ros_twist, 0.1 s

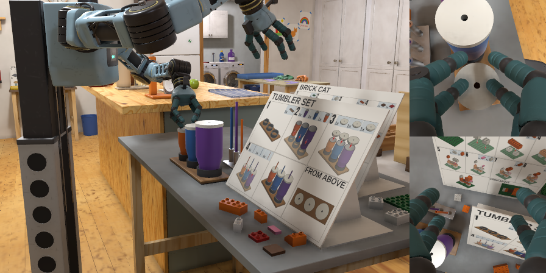R 582 -172 378, 49 35 -80, 58 -82 0, 84, tips 19 -50 131, 19 51 131, -19 50 131, -19 -50 131. L 344 39 147, 10 -64 -76, -99 -15 0, 21, tips 18 19 131, 19 -19 131, -19 -19 130, -19 18 130. Base. Camera 323 -1316 386, 6 98 -21, 100 -6 -1

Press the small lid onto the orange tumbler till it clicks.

right_twist: {linear: {x: 0.002, y: -0.004, z: -0.002}, angular: {x: 0.00, y: 0.00, z: 0.00}}
right_gripper: {position: 0.085}
right_thumb: {thumb_x: 0.000, thumb_y: 0.000, thumb_z: 0.000}
right_index: {index_x: 0.000, index_y: 0.000, index_z: 0.000}
right_middle: {middle_x: 0.000, middle_y: 0.000, middle_z: 0.000}
right_ring: {ring_x: 0.000, ring_y: 0.000, ring_z: 0.000}
left_twist: {linear: {x: 0.003, y: -0.002, z: 0.007}, angular: {x: 0.00, y: 0.00, z: 0.00}}
left_gripper: {position: 0.021}
left_thumb: {thumb_x: 0.000, thumb_y: 0.000, thumb_z: 0.000}
left_index: {index_x: 0.000, index_y: 0.000, index_z: 0.000}
left_middle: {middle_x: 0.000, middle_y: 0.000, middle_z: 0.000}
left_ring: {ring_x: 0.000, ring_y: 0.000, ring_z: 0.000}
cmd_vel: {linear: {x: 0.000, y: 0.000}, angular: {z: 0.00}}
